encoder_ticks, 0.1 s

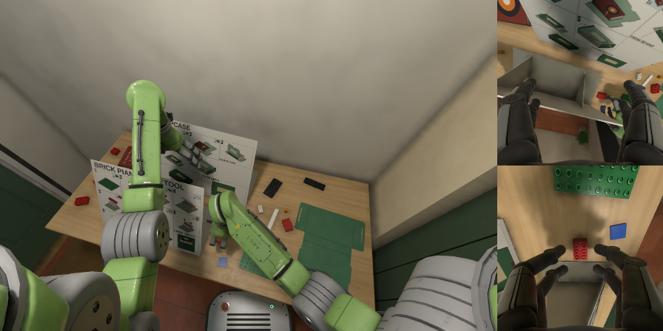R joints -45 -16 43 72 148 111 22, 349 98 75, 4 14 -99, -98 22 0, 42, tips 18 -29 147, 18 29 147, -18 28 147, -18 -28 147. L joints 5 -9 86 38 65 -153 150, 518 237 288, 1 0 -100, 0 -100 0, 126, tips 18 74 147, 18 -74 147, -18 -74 147, -18 74 147. Torso joints 823. Base. Head 0 55. Camera 103 0 859, 57 0 -82, 0 -100 0
1535,1861,2538,2867,3731,3316,2295,42,18,-29,147,18,29,147,-18,28,147,-18,-28,147,2108,1948,3029,2479,2786,302,3751,126,18,74,147,18,-74,147,-18,-74,147,-18,74,147,823,0,0,2048,2048,2674

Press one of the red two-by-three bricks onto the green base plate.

1536,1871,2519,2855,3743,3293,2302,42,18,-29,147,18,29,147,-18,28,147,-18,-28,147,2108,1948,3029,2479,2786,302,3751,126,18,74,147,18,-74,147,-18,-74,147,-18,74,147,823,0,0,2048,2049,2674
